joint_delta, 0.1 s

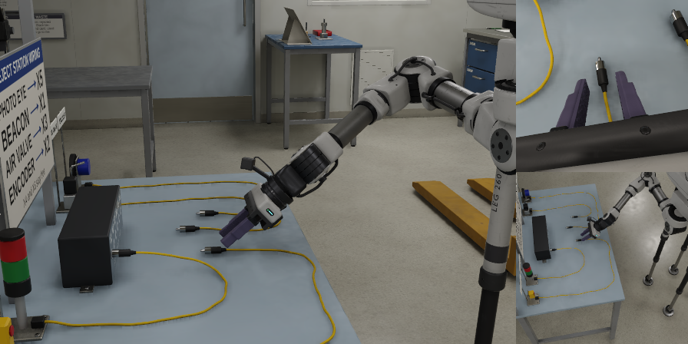R joints 99 101 -109 123 -141 38 71, 699 -311 36, 72 -21 -66, -29 -96 0, 34. Torso joints 577. Base. Camera 1118 792 549, -39 -87 -30, -91 41 0

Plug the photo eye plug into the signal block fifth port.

R475480488468487499500500 B500500500
